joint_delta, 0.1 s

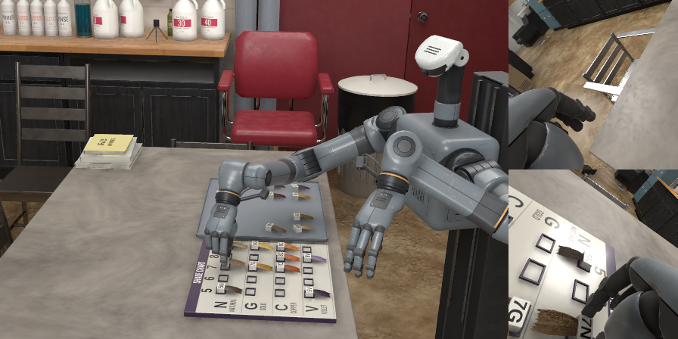R joints 53 30 -44 89 61 -66 -3, 640 17 803, 2 3 -100, 54 84 4, 11, tips 17 27 123, 25 63 125, 6 45 64, -14 43 56. L joints -11 82 35 134 64 -105 72, 434 442 1003, 0 0 -100, -71 -70 0, 96, tips 17 13 122, 29 -106 123, 6 -107 125, -18 -107 121. Torso joints 507. Base. Camera 944 1599 1633, -22 -91 -34, -97 22 2

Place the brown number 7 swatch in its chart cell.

R494498496495496508496489t501510498i499490497m500499501r500500500 B500500500
